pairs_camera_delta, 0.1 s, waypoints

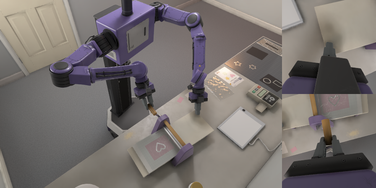R 41 62 960, 25 84 48, -85 43 -31, 22. L 334 107 1071, 7 94 33, -99 10 -7, 0. Camera 1832, 0 -63 -78

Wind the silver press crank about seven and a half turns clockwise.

R: position x=-19 y=+38 z=+17 rotation rx=-0.6 ry=-1.4 rz=+0.8 grip=-9 | L: position x=-1 y=+15 z=+17 rotation rx=+1.7 ry=-0.4 rz=+0.5
